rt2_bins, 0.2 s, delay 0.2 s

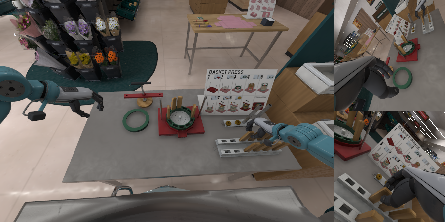R 379 -451 129, 3 0 -100, 100 -1 3, 23, tips 15 27 124, 23 65 125, 6 66 125. L 416 271 312, 0 0 -100, -70 71 0, 35, tips 15 -22 124, 24 -72 125, 7 -72 125. Base. Head -3 53. Camera 112 -4 696, 60 -3 -80, -5 -100 0

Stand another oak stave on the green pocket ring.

0 127 128 125 128 128 130 221 128 133 129 128 125 128 128 124 129 128 128 128 128 128 128 161 128 128 128 128 128 128 128 128 128 128 128 128 128 128
